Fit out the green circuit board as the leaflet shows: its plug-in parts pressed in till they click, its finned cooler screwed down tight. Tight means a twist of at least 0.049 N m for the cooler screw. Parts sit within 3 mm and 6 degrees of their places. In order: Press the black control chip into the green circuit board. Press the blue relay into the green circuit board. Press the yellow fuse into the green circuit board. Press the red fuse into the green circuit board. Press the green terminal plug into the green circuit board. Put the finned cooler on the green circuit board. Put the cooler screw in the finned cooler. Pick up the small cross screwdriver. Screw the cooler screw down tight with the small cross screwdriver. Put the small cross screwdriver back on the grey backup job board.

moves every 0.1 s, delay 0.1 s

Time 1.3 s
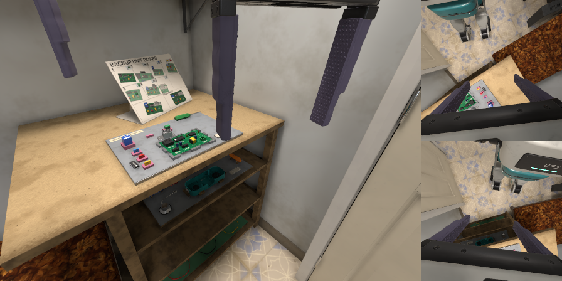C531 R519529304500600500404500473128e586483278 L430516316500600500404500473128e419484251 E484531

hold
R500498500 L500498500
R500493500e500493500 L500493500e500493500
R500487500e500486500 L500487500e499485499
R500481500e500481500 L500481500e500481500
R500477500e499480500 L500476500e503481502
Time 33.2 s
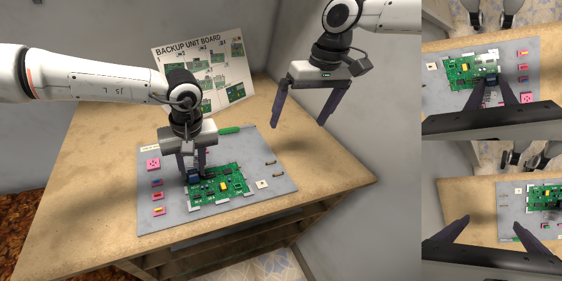C546 R560589350500600500400500493128e602511288 L486611324500600500404500472040e420524295 E496546

L481486480
L472493470e469488485
L467500464e467492483
L466504463e465496481
L468506466e468499481
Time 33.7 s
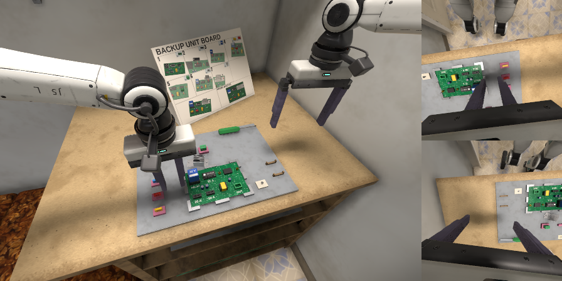C546 R560589350500600500400500493128e602511288 L473607309500600501404501472035e406517288 E496546

L478510476
L490513488
L496510496
L499505499
hold
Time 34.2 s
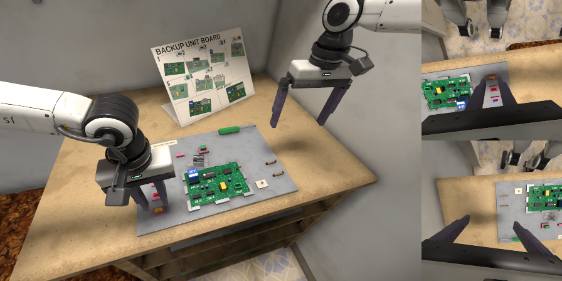C546 R560589350500600500400500493128e602511288 L464611300500600500404500472035e396519282 E496546

L500501500
hold
L500501500
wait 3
L500508499
L500515498
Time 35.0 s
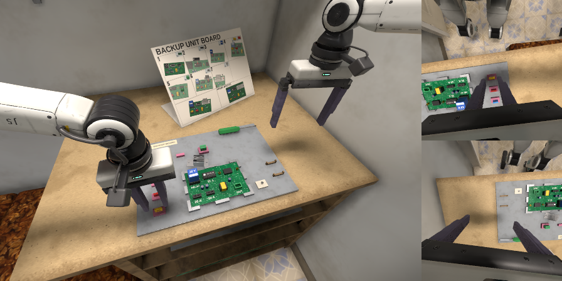C546 R560589350500600500400500493128e602511288 L464612300500600500404500472035e396519283 E496546

L500516498499500500500
L500513500
L500509500
L500505500
hold
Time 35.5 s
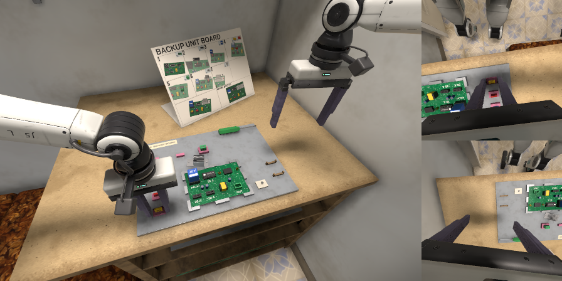C546 R560589350500600500400500493128e602511288 L464619300500600499404500472035e397523285 E496546

hold
L500500500500500500465
hold
hold
hold
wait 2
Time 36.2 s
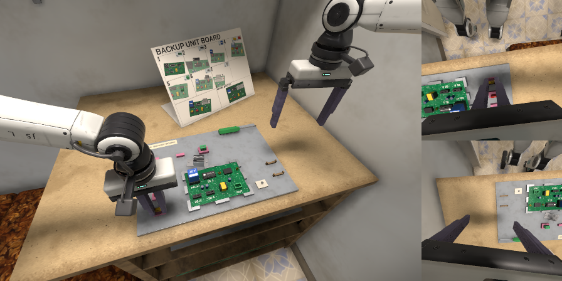C546 R560589350500600500400500493128e602511288 L464619300500600499404500472018e397523285 E496546

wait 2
L500491500
L501482501
L507478503
L516479506e513487505
L529488511e527492514
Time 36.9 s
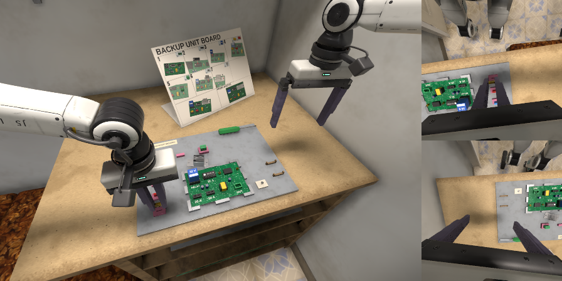C546 R560588350500600500400500493128e602511288 L467612301500600500404500472018e397520284 E496546

L538497515e536499519
L541502517e539503519
L539503516
L528506511
L516507506
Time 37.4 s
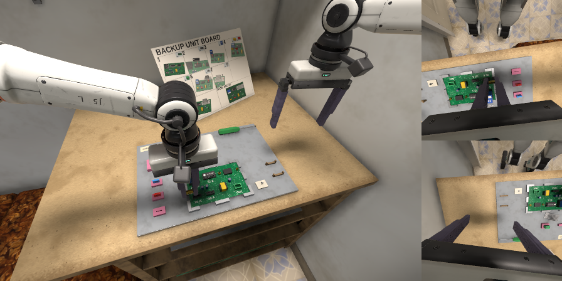C546 R560589350500600500400500493128e602511288 L486611308499600499404499472018e416520293 E496546

L507505503
L502503501
hold
L499501500
hold
L500501500
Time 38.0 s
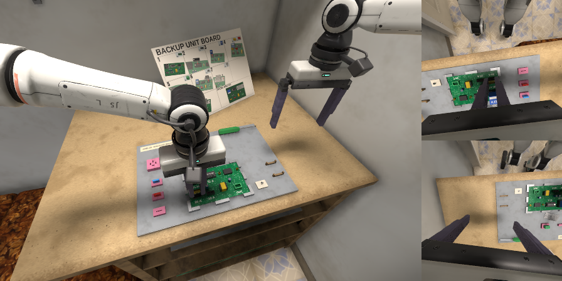C546 R560589350500600500400500493128e602511288 L489614310500600499404500472018e420522295 E496546

hold
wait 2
L500504500
L500507500501501500500
L500508500
L500508500
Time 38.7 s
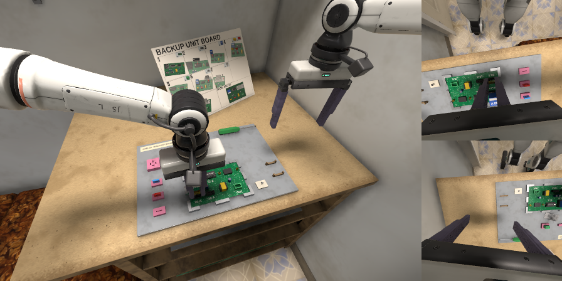C546 R560589350500600500400500493128e602511288 L489616310500600500404500473018e420523295 E496546

hold
hold
L500506500
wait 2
L500509500
L500512500
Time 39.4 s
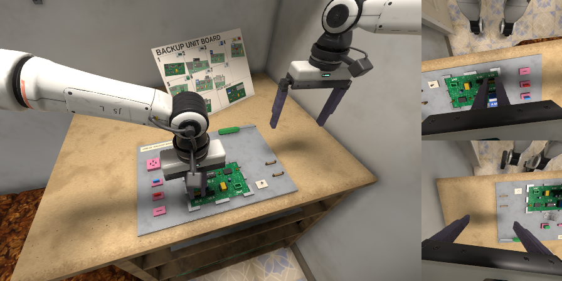C546 R560589350500600500400500493128e602511289 L489616310500600501404500473018e420523295 E496546

L500513500
hold
hold
L500504499
L500499499
L500498498
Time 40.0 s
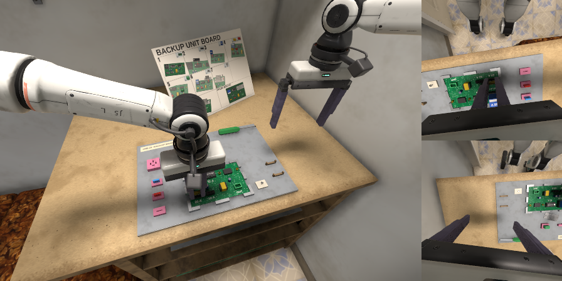C546 R560589350500600500400500493128e602511289 L489617310500600501404500473018e420523295 E496546

L500498498
hold
hold
hold
L500500501503500501500
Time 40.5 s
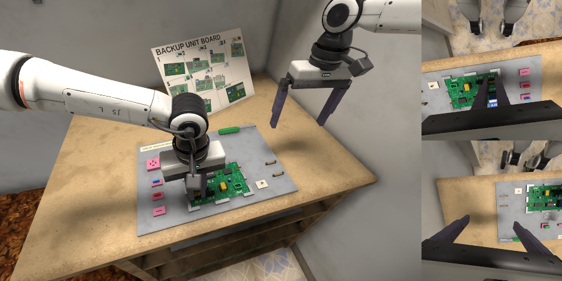C546 R560589350500600500400500493128e602511288 L489616309500600500404500473018e420523295 E496546

L500501501507500502500
L500502500506500502500
L500503500504500501500
L500505500
L500506500
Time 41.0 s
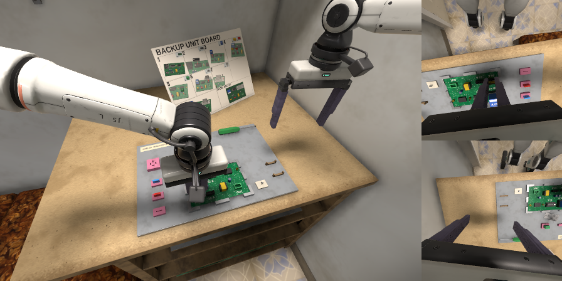C546 R560589350500600500400500493128e602511288 L489617310498600509404500473018e422521295 E496546

hold
hold
L500508500
L500511500
L500511500
hold
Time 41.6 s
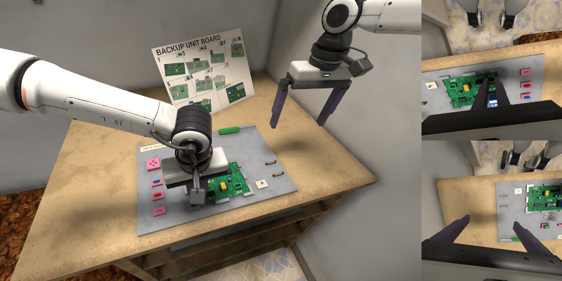C546 R560589350500600500400500493128e602511289 L489618310497600510404500473018e422522296 E496546

hold
L500504500
L500500500499500500510
L500500500499500500507
hold
hold
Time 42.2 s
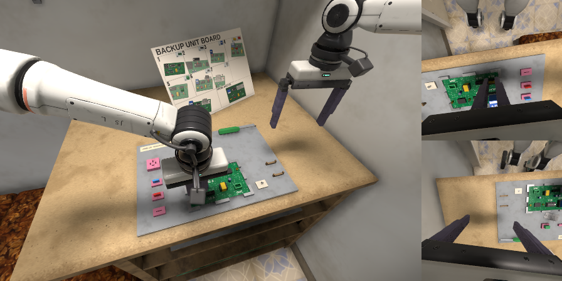C546 R560589350500600500400500493128e602511288 L489618309497600508404500473018e422522295 E496546

L499499500
L500495500e499492498
L500491500e499492498
L500490500495500498500e494498498
L500491501491500497500e491504499
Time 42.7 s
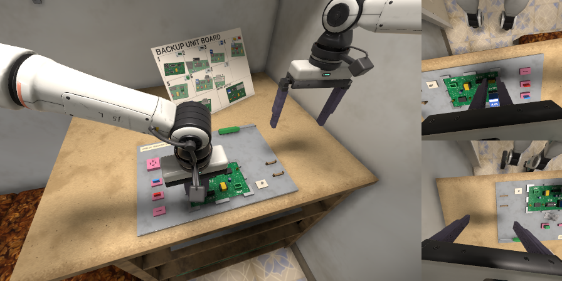C546 R560589350500600500400500493128e602511288 L489616309497600509404500473025e422520295 E496546

L500495501494500498500
L500499500
L500500500
L500500500500500500475
hold
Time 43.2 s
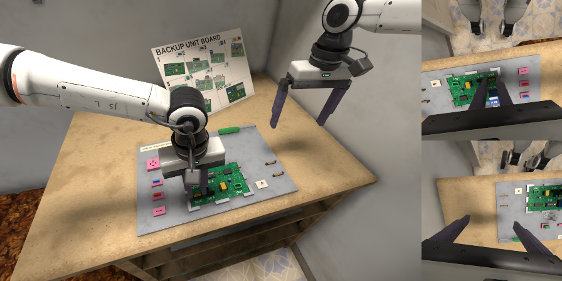C546 R560589350500600500400500493128e602511288 L489614310500600500404500473025e420521295 E496546

hold
hold
hold
hold
hold
L500504500
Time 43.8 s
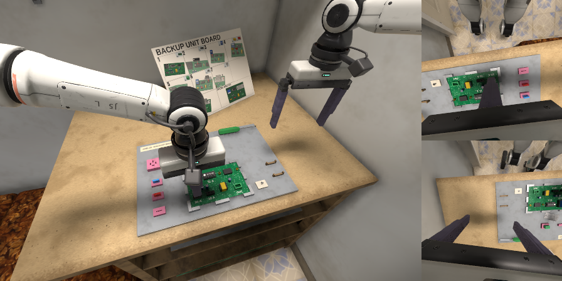C546 R560589350500600500400500493128e602511288 L489614310500600500404500473000e420521294 E496546

L500509500
L500511501
L500510500
L500511500
hold
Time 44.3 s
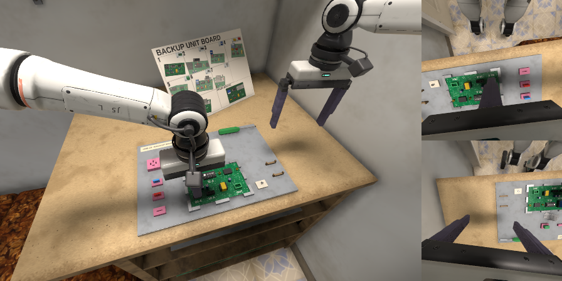C546 R560589350500600500400500493128e602511289 L489616310500600501404501473000e420523295 E496546

hold
hold
L500505500
L500501500
L500500500
L500498500500500500500
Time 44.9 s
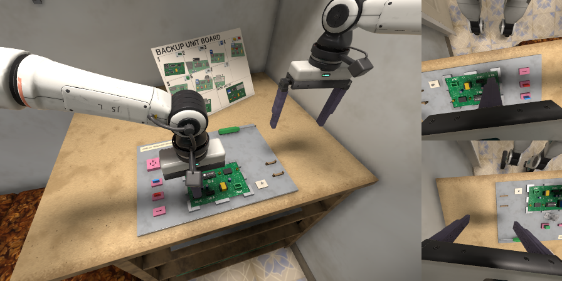C546 R560589350500600500400500493128e602511288 L489615310500600500404500473000e420522295 E496546

L500491500
L498482501500500500535
L489479501
L479482501
L465491502
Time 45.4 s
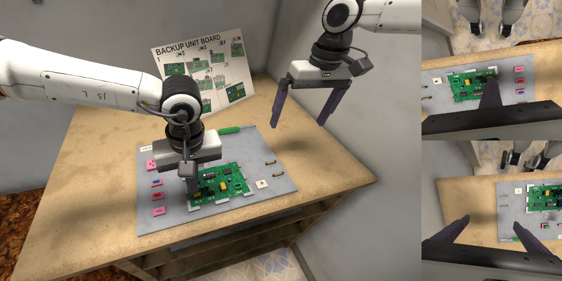C546 R560589350500600500400500493128e602511288 L486608310500600500404500473000e417519293 E496546

L456500502
L453504502e462500481
L457506502
L471509502
R500500500 L486513501
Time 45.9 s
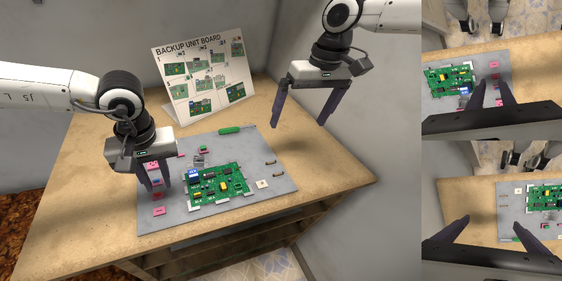C546 R560589350500600500400500493128e602511288 L463608311501600500404501473035e398519284 E496546

L495510500
L499504500
L500502500
hold
hold
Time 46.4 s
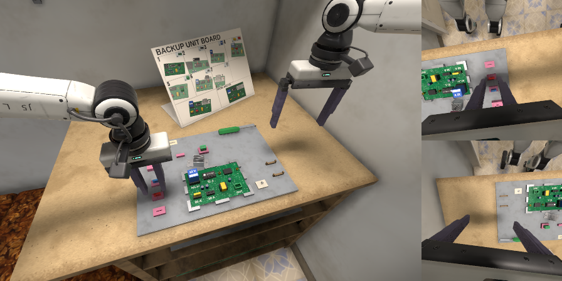C546 R560589350500600500400500493128e602511288 L461612311500600500404500473035e395521283 E496546

hold
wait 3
L500508500
L501516500
L501517499500499500500
L500513500
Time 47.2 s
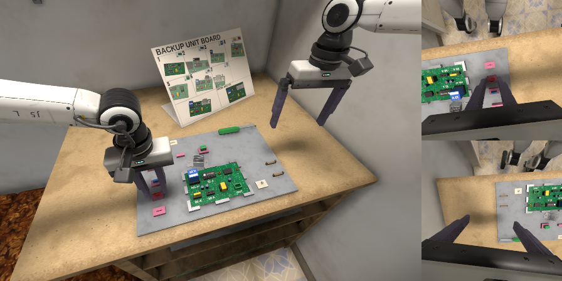C546 R560589350500600500400500493128e602511288 L461616311500600500404500473035e396523284 E496546

L500509500
L500505500
hold
hold
L500500500500500500465
hold
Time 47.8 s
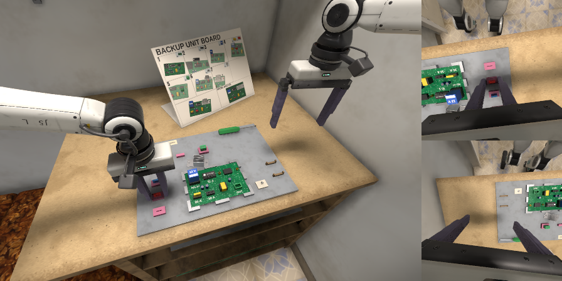C546 R560589350500600500400500493128e602511288 L461620311500600500404500472035e396525285 E496546

hold
hold
hold
hold
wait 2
L500490500
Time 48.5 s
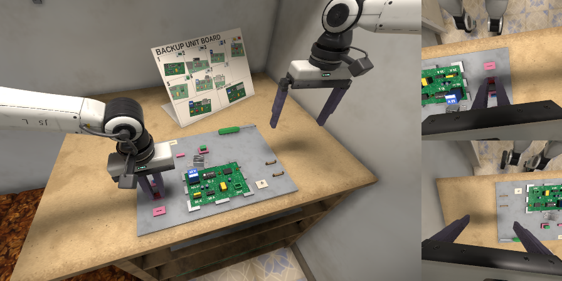C546 R560589350500600500400500493128e602511288 L461620311500600500404500472018e396525285 E496546

L501479500
L506472500e503485498
L514473500e510483502
L529483501
L542496502
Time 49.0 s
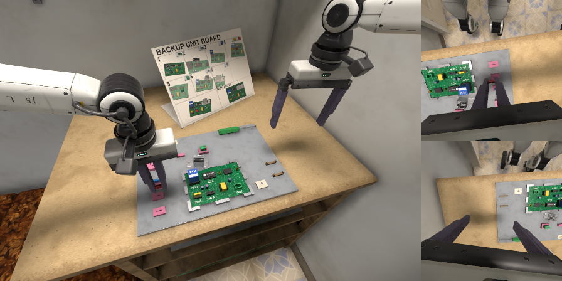C546 R560589350500600500400500493128e602511288 L466608312500600500404500472018e398519284 E496546

L549502502
L550503502
L549504502e543502514
L544505501
L530509501
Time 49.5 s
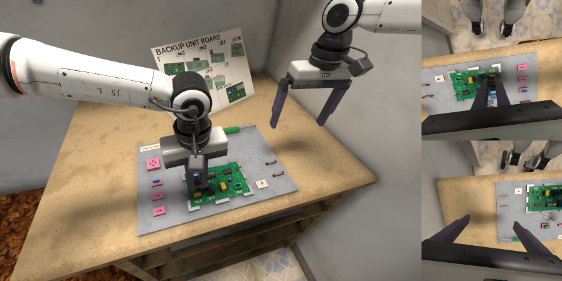C546 R560589350500600500400500493128e602511288 L492609312499600500404499472018e421519294 E496546

L514512501
L504510501
hold
L500502500
hold
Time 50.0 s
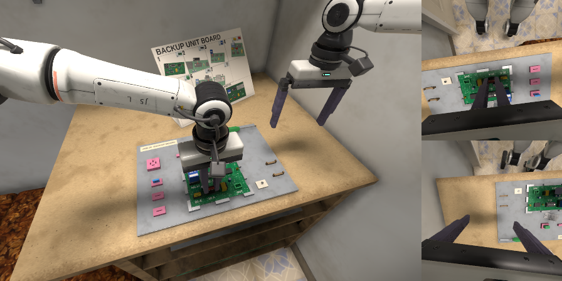C546 R560589350500600500400500493128e602511288 L498613313500600500404500472018e429522297 E496546

hold
hold
L500501500
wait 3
L500503499
L500507499
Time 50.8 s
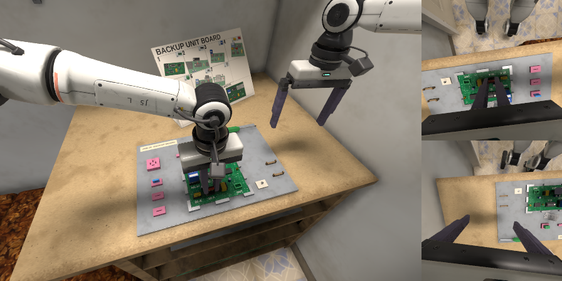C546 R560589350500600500400500493128e602511288 L498614313500600500404500472018e429523297 E496546

L499508500500501500500
L499507500
L499506500
hold
hold
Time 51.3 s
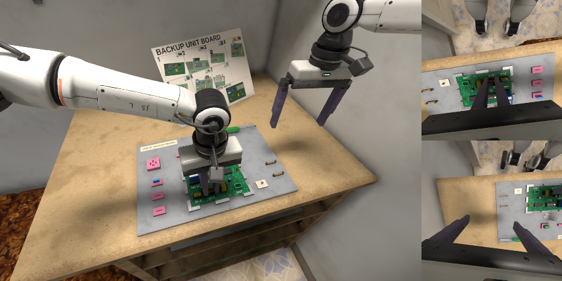C546 R560589350500600500400500493128e602511289 L498616313500600500404500473018e429524297 E496546

hold
L500507500
L500510500
L499510500
L499508500
hold
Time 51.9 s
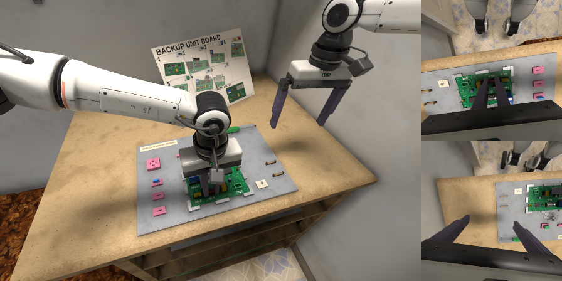C546 R560589350500600500400500493128e602511289 L498617313500600500404500473018e429525297 E496546

hold
R504500506 L499503500
R510500512 L499500500500500500510
R515501517
R517500520 L500498500
R515500518 L500489500
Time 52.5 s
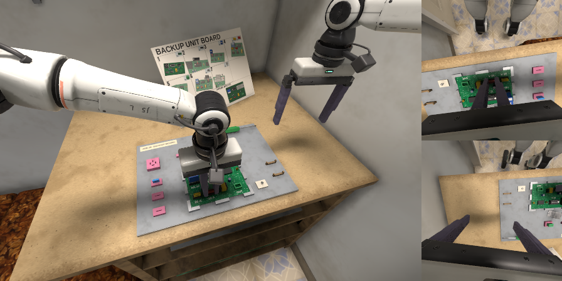C546 R564589355500600500400500493128e601513290 L498617312500600500404500473018e429525297 E496546

R511500514 L500479502500500500511
R506500507 L498474509
R502500502 L497475519
L495485534
L493497546
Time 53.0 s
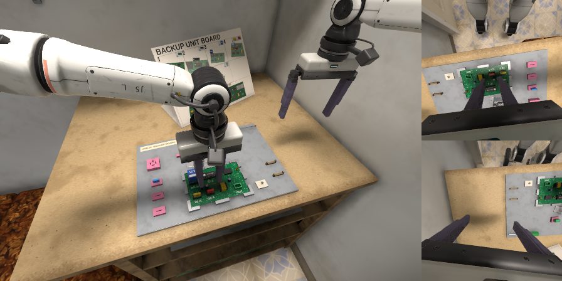C546 R569589361500600500400500493128e599515292 L498607317500600500404500473037e428520296 E496546

L493503551
L493503552e518511504
L492503551
L493504548
L495508534
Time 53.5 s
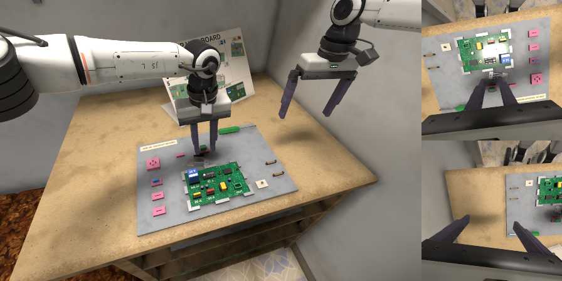C546 R570589361500600500400500493128e599515292 L493607344500600499404500473037e435527298 E496546

L497511519
L499508508
R500500500 L500504503
hold
L500502500
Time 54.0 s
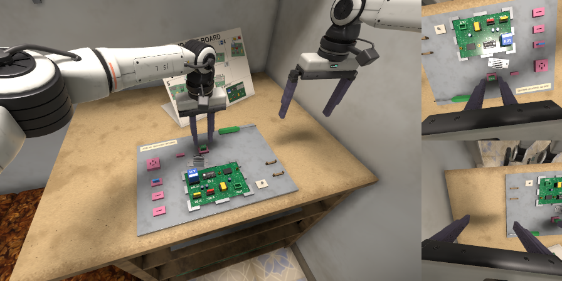C546 R570589361500600500400500493128e599515292 L492610354500600500404500473037e442532299 E496546

hold
hold
hold
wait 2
L500508500
L500515500
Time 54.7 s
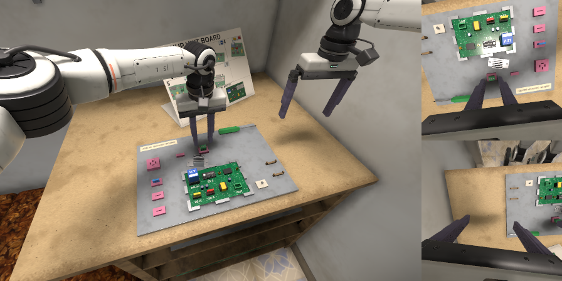C546 R570589361500600500400500493128e599515292 L492611354500600500404500473037e442532299 E496546

L500517500
L500513500
L500509500
L500504500
hold
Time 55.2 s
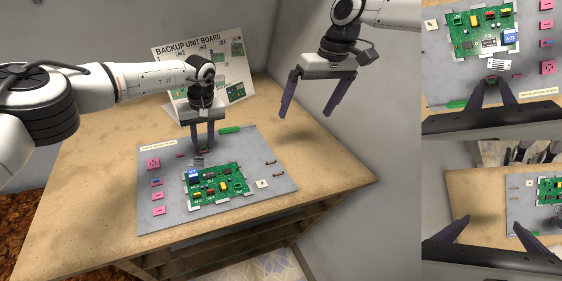C546 R570589361500600500400500493128e599515292 L492618354500600500404500473037e442536299 E496546

L500500500
hold
L500500500500500500463
hold
hold
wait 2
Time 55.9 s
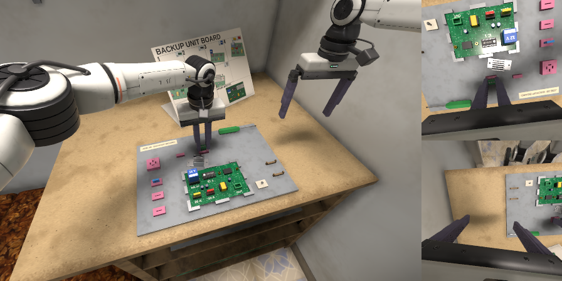C546 R570589361500600500400500493128e599515292 L492618354500600500404500473020e442536299 E496546

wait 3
L500489500
L501478499
L507474491
L513477481
L522487470
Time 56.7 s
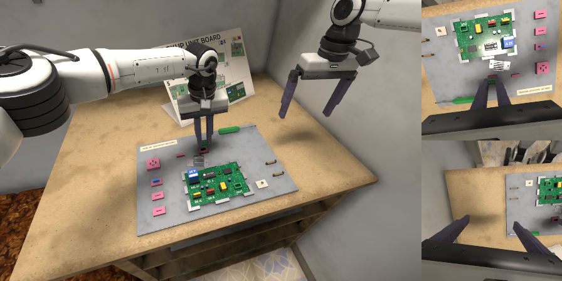C546 R570589361500600500400500493128e599515292 L494609351500600501404500473020e441532299 E496546

L529498461
L531503457
L531503457499500500500e510491498
L531503457
L529504460
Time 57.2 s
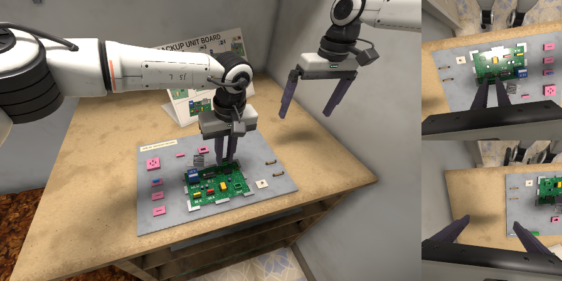C546 R570589361500600500400500493128e599515292 L510608329500600501404500473020e443526298 E496546

L522506470
L513508482
L505506492
L501503498
L500502500
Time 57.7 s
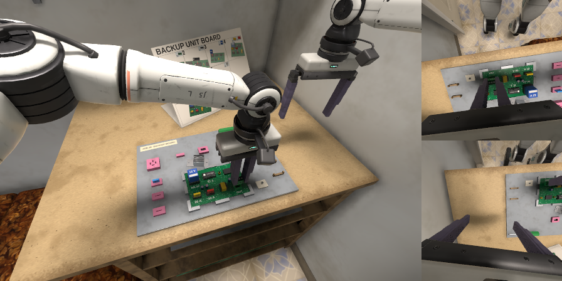C546 R570589361500600500400500493128e599515292 L518611318500600500404500473020e448525297 E496546

hold
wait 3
L500501500
hold
L500500500
hold
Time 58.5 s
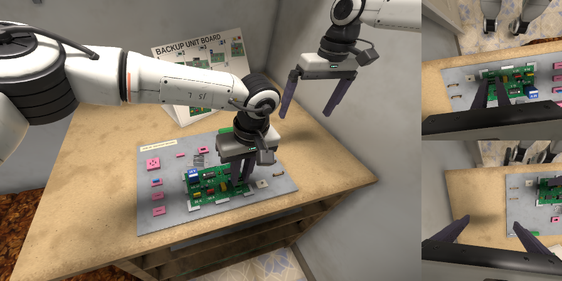C546 R570589361500600500400500493128e599515292 L518612318500600500404500473020e448526297 E496546

hold
L500503500
L500506500
L500507500
L500506500
L500506500
L500507500
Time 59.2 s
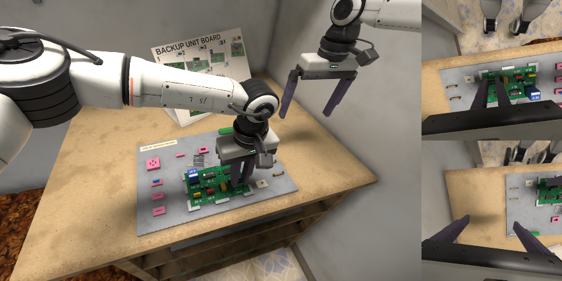C546 R570589361500600500400500493128e599515292 L518614318500600500404500473020e449527297 E496546

hold
L500505500
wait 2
L500507500
L500509500
L500511500
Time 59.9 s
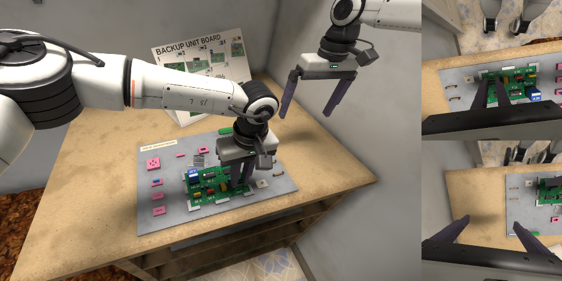C546 R570589361500600500400500493128e599515292 L518615318500600500404500473020e449528298 E496546

L500512500
hold
hold
L500504500
L500501500500500500513
L500500500
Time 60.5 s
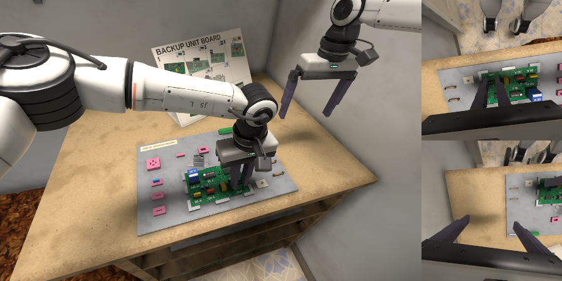C546 R570589361500600500400500493128e599515292 L518616318500600500404500473020e449528298 E496546

hold
hold
hold
hold
L500498500
L500490500
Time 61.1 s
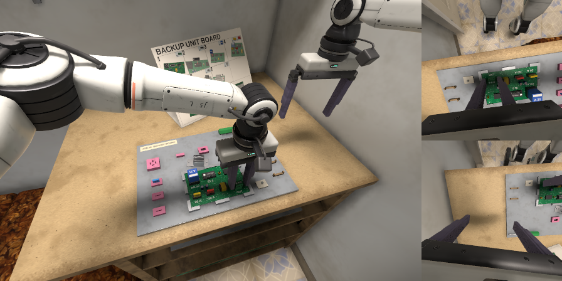C546 R570589361500600500400500493128e599515292 L518616318500600500404500473033e449528298 E496546

L499482501500500500517
L493477504500501500500
L487476510500503500500
L476486519499506500500
L467497527499508500500
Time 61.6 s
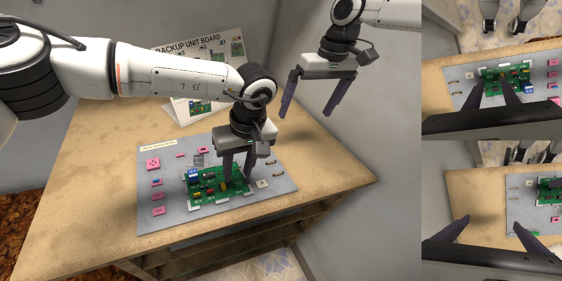C546 R570589361500600500400500493128e599515292 L515607320500600501403500475050e445523297 E496546

L462502529500509500500
L462503530500510501500
L463503529500510501500e480503499
L467504526500509500500e483502499
L477507519501506500500
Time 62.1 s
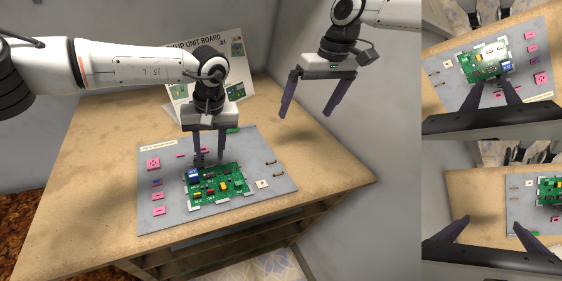C546 R570589361500600500400500493128e599515292 L495607335500600500400500492050e432525298 E496546

L488510510
L496508504500501501500
L499504501
L500502499500500500500
hold
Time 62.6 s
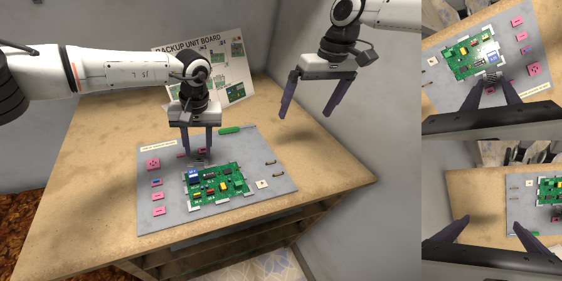C546 R570589361500600500400500493128e599515292 L489611341500600500400500498050e429528298 E496546

L500501500
hold
hold
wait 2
L500508501
L500516501
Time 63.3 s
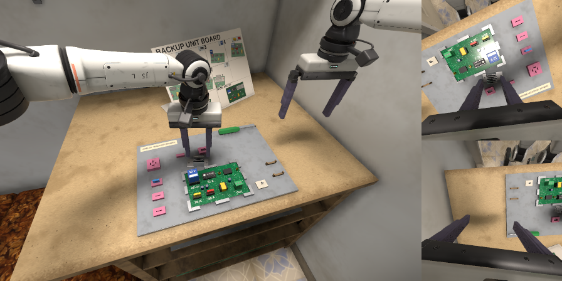C546 R570589361500600500400500493128e599515292 L489611341500600500400500498050e429528298 E496546

L500518500
L501514500
L501509500
L500505500
hold
